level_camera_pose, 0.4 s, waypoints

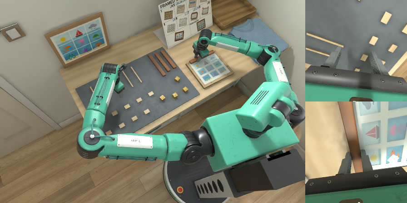R 340 1155 865, 0 100 0, 50 0 -87, 23. L -171 1059 553, 1 100 0, 69 -1 -72, 70. Base. Camera 1188, 3 91 42, 100 -3 0
R585789466500600500550500413023 L457765388501600500569499428070 B500500500

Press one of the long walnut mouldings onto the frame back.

R585789466500600500550500413038 L457765389501600500569499428070
